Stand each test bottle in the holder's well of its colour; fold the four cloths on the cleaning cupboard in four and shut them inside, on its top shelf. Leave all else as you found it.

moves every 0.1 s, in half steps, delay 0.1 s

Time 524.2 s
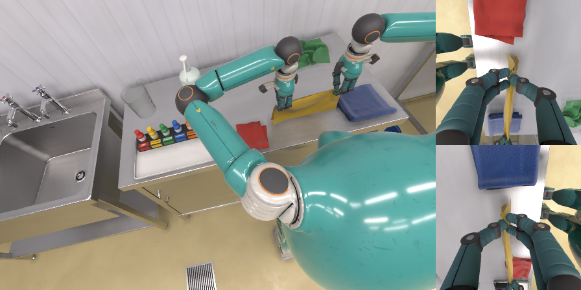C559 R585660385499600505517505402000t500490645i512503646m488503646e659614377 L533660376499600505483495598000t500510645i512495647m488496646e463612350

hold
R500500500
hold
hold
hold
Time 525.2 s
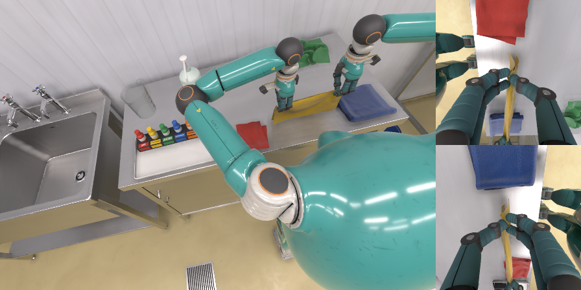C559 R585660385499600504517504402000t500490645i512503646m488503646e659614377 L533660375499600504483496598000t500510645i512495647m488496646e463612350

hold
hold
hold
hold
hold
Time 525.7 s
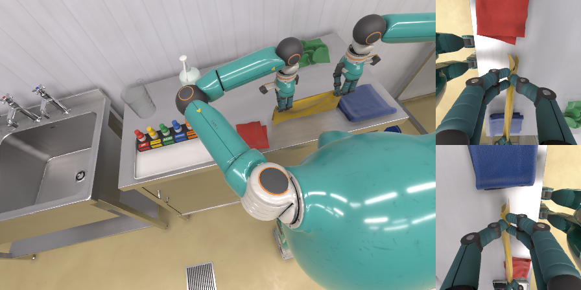C559 R585660385499600504517504402000t500490645i512503646m488503646e659614377 L533660375499600504483496598000t500510645i512495647m488496646e463612350

hold
hold
hold
hold
hold
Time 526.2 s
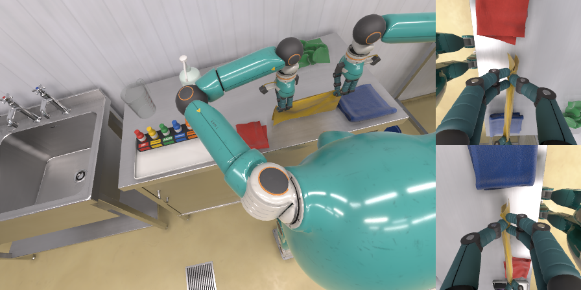C559 R585660385499600504517504402000t500490645i512503646m488503646e659614377 L533660375499600504483496598000t500510645i512495647m488496646e463612350

hold
hold
hold
hold
R498518500498498498500 L500518500498500498500
R497536503496498499500 L500536502
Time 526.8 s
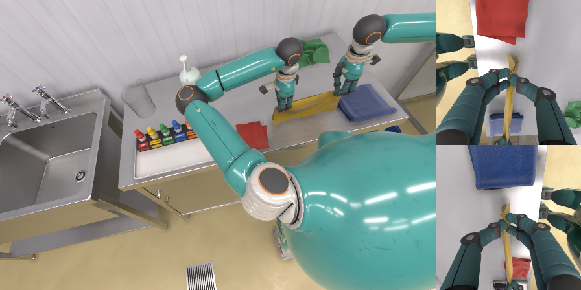C559 R585660385499600504517504402000t500490645i512503646m488503646e659614377 L533660375499600504483496598000t500510645i512495647m488496646e463612350

R497542513494498499500 L499540513495498497500
R495534526494500499500 L495532524493500497500
R493530534494500499500 L493530534494500499500
R494530536494500499500 L492530537494500499500
R494530536492500500500 L494528536491500498500
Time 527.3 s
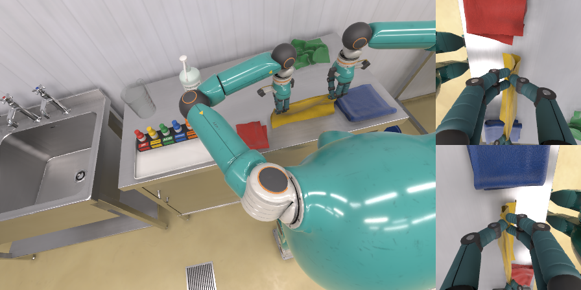C559 R584670390500600498518498402000t500490645i512503646m488503646e657620379 L532670381501600499482502598000t500510645i512495647m488496646e463618351

R494530536491500498500 L493528534491500498500
R493530534491500498500 L493530534491500498500
R495530532491500498500 L493530534491500498500
R493530534489500498500 L493528534489500498500
R493528534489500498500 L493530534489500498500
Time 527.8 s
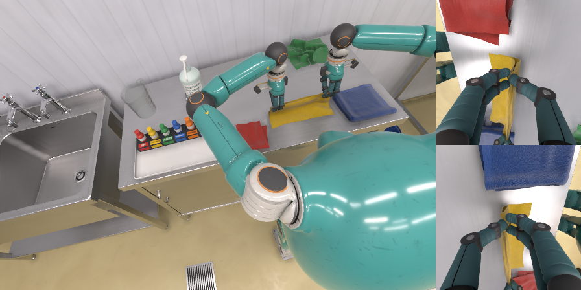C559 R582678400502599489518489402000t500491645i512503646m488503646e652625380 L531678390503599489482511598000t500510645i512495647m488496646e467623353

R493530534491500498500 L493530534491500498500
R493530534491500498500 L493530534491500498500
R493528534489500498500 L494528536491500498500
R494526536489500498500 L492526537491500498500
R493520541493500497500 L492520539492500500500
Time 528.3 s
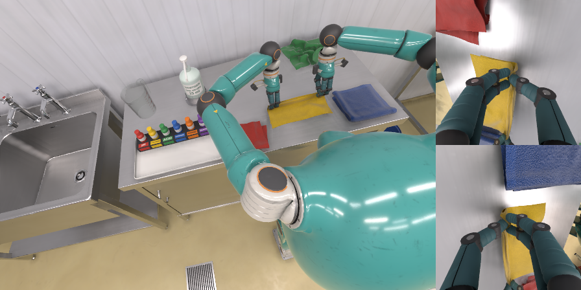C559 R581686409503598478517478404000t500491645i512503646m488503646e644629383 L529686399505598479483521596000t500510645i512495647m488496646e474628356

R492514539496500499500 L492514539494500499500
R495508524 L495506526
L500502508
R500500500500500500500
hold
